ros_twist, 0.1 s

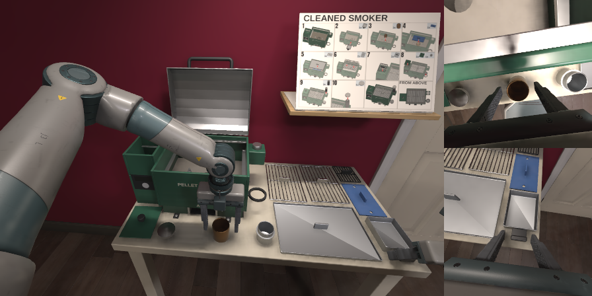R 603 -409 25, 46 8 -88, 17 -99 0, 69. L 547 135 48, 0 0 -100, 17 -99 0, 86. Base. Head 15 32. Camera 141 22 609, 82 22 -53, 26 -97 0

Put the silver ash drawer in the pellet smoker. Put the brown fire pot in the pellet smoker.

right_twist: {linear: {x: -0.004, y: -0.001, z: -0.004}, angular: {x: 0.00, y: 0.00, z: 0.00}}
right_gripper: {position: 0.029}
left_twist: {linear: {x: 0.004, y: 0.004, z: 0.001}, angular: {x: 0.00, y: 0.00, z: 0.00}}
left_gripper: {position: 0.046}
cmd_vel: {linear: {x: 0.000, y: 0.000}, angular: {z: 0.00}}
head: {pan: 0.00, tilt: 0.00}
